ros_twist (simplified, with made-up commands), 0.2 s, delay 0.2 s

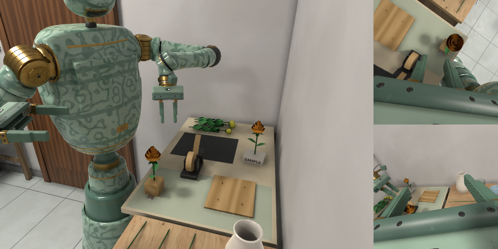R 345 -343 399, 77 64 -7, 64 -77 -5, 110. L 355 45 265, 25 -32 -91, -78 -62 0, 34. Base. Camera 879 -581 626, -52 74 -42, 82 58 -1

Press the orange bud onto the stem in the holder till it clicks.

finished: true
